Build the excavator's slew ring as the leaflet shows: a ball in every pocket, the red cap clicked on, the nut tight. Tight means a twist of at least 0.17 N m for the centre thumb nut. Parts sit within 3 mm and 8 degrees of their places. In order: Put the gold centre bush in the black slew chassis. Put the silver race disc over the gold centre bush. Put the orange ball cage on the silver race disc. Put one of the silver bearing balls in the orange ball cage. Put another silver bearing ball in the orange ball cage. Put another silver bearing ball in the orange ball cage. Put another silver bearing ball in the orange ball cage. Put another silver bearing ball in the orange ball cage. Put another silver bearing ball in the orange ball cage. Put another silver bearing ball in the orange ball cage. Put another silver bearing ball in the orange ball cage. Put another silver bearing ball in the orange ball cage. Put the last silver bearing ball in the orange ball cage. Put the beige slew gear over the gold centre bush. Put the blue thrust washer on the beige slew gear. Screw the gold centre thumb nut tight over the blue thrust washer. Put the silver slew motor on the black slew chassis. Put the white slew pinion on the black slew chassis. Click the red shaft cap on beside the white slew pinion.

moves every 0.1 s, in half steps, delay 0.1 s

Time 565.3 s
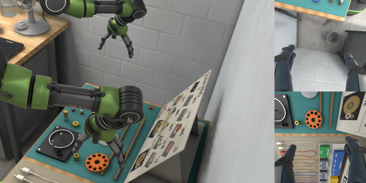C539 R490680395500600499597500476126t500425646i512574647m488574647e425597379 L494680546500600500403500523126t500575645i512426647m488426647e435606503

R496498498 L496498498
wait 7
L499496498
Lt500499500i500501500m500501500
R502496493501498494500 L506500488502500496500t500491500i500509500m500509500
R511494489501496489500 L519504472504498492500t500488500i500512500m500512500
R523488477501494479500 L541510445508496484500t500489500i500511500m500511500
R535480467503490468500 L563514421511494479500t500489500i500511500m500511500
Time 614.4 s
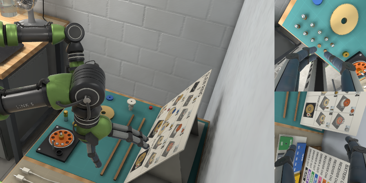C539 R505655378562578505578438505126t500425646i512574647m488574647e399617371 L460696486499600500534500406018t500519646i512483647m488483646e375625473

L500538523502496499500
hold
hold
hold
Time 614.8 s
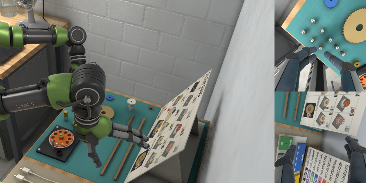C539 R505655378562578504578438505126t500425646i512574647m488574647e399617371 L461703492500600500536500407018t500519646i512483647m488483646e378626473

hold
hold
L499512498
L499524498499500498500
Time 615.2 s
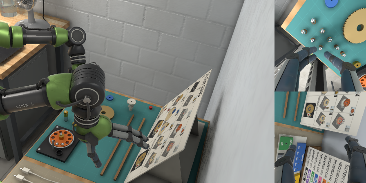C539 R505655378562578504578438505126t500425646i512574647m488574647e399617371 L461703492500600501536501407018t500519646i512483647m488483646e378626473

L499532498
L498528501
L497518500
hold
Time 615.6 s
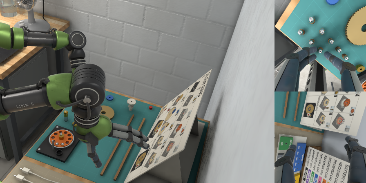C539 R505655378562578504578438505126t500425646i512574647m488574647e399617371 L461708492500600500536500407018t500519646i512483647m488483646e379626474

hold
Lt500495500i500505500m500503501
Lm500504501
Lt500494500i500505500m500504500
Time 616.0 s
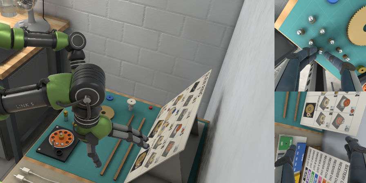C539 R505655378562578504578438505126t500425646i512574647m488574647e399617371 L461709492500600500536500407015t500516646i512485647m488484647e379626474

Lt500494500i500506500m500506500
Lt500494500i500505500m500506500
Lt500499500i500501500
Lm500506499
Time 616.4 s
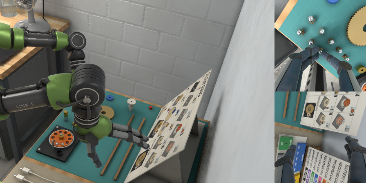C539 R505655378562578504578438505126t500425646i512574647m488574647e399617371 L461709492500600500536500407005t500512646i512488648m488490647e379626474

Lt500496498i500504498m500502499
Lt500494498i500505498m500501499
hold
hold
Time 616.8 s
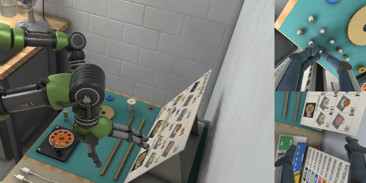C539 R505655378562578504578438505126t500425646i512574647m488574647e399617371 L461709492500600500536500407003t500511646i512488647m488493646e379626474

L497488500
L498474497
L497456480
L497444457500504500500
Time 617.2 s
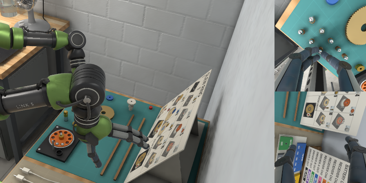C539 R505655378562578504578438505126t500425646i512574647m488574647e399617371 L461707492500600500537500407002t500510646i512488647m488493646e379626474

L497448434500516500500
L494462418500530500500
L496478410500542500500
L495488405498548501500
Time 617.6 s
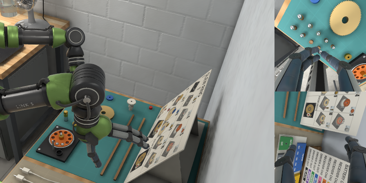C539 R504655378562578504578438505126t500425646i512574647m488574647e399617371 L460699481500600501527500404002t500510646i512488647m488493646e375625473

L496494404498550501500
L496498404497550500500
L496498404497548500500
L495500405497548500500
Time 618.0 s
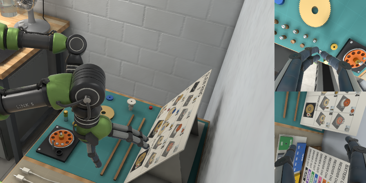C539 R505655378562578504578438505126t500425646i512574647m488574647e399617371 L460698466500600500499500400002t500510646i512488647m488493646e375625475

L495498405498548501500
L495500405498548501500
L496502404498548501500
L495508405499546498500
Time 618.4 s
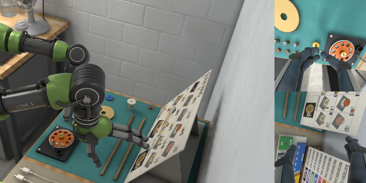C539 R505655378562578504578438505126t500425646i512574647m488574647e399617371 L460698450500600500473500404002t500510646i512488647m488493646e379626477

L496518414499538498500
L495526428497526500500
L498528451498514501500
L495526474
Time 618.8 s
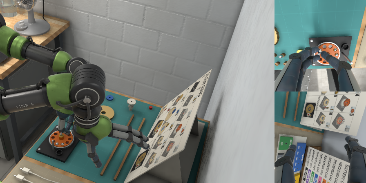C539 R505655378562578504578438505126t500425646i512574647m488574647e399617371 L459701437500600500454500411002t500510646i512488647m488493646e386626476

L497516490
hold
L499502498499500498500
hold
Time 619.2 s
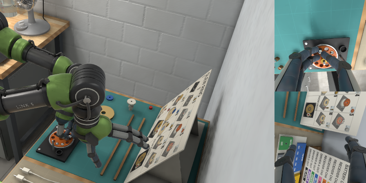C539 R505655378562578504578438505126t500425646i512574647m488574647e399617371 L459704434500600500452500412002t500510646i512488647m488493646e388626475

hold
hold
L498500501t500499500i500503499
Lt500501500i500501500
Lt500502500i500498500m500498500
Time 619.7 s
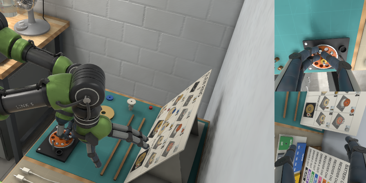C539 R505655378562578504578438505126t500425646i512574647m488574647e399617371 L459704434500600500452500412002t500510646i512488647m488493646e388626475

Lt500503500i500497500m500497500
Lt500504500i500495500m500495500
hold
Lt500503500i500495500m500497500
